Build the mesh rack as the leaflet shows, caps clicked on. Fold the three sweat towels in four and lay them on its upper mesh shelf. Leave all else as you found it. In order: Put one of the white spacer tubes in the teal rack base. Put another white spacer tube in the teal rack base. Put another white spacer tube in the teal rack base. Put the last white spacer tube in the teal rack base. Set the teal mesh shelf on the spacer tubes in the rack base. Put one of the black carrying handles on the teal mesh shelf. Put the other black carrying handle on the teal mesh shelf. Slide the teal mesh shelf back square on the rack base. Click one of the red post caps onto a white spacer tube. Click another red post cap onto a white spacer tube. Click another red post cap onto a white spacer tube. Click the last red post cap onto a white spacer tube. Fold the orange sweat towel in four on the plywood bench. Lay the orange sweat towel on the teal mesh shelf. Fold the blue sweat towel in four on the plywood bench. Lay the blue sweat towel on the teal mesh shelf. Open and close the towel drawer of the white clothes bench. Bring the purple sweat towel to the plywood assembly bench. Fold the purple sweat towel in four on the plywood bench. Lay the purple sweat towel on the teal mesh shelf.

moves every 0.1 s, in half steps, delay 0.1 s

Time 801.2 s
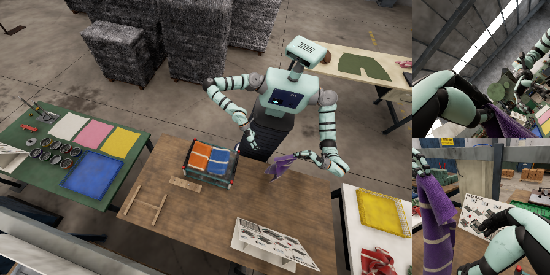C557 R582713380570571491488500401061t513503605i518576605m503576605e510679466 L624696352419553525551585484001t513469604i518456606m503455606e704730387

hold
hold
hold
hold
hold
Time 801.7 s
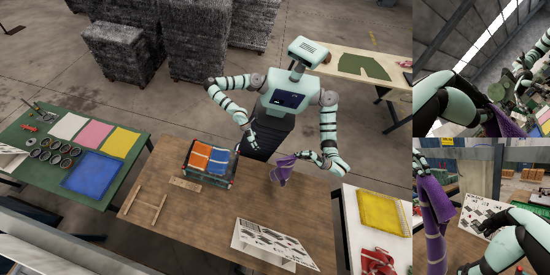C557 R582713381570571491487500401061t513503605i518576605m503576605e510679467 L624696352419553525551585484001t513469604i518456606m503455606e703730386

hold
hold
hold
hold
hold
